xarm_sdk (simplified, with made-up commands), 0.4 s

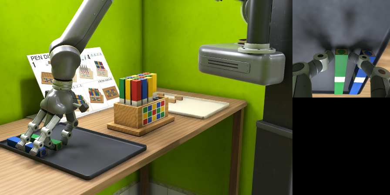R 390 532 33, 11 10 -99, -43 90 5, 31, tips 0 -29 176, 30 124 157, 0 26 178, -30 122 159. Base. Camera -644 863 433, 82 -53 -24, -54 -84 0
arm.set_servo_cartesian([389.7, 532.0, 32.9, 177.2, 8.1, -154.8])
arm.set_gripper_position(174)
arm.move_thumb(0.0, -28.5, 176.1)
arm.move_index(30.3, 124.1, 157.1)
arm.move_middle(0.0, 26.0, 178.4)
arm.move_ring(-30.3, 122.5, 159.0)
base.move(0.0, 0.0, 0.0)

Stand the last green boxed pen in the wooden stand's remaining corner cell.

arm.set_servo_cartesian([389.7, 532.0, 33.0, 177.2, 8.1, -154.8])
arm.set_gripper_position(57)
arm.move_thumb(0.0, -22.3, 174.2)
arm.move_index(30.3, 119.1, 161.1)
arm.move_middle(0.0, 16.5, 175.7)
arm.move_ring(-30.3, 120.8, 159.7)
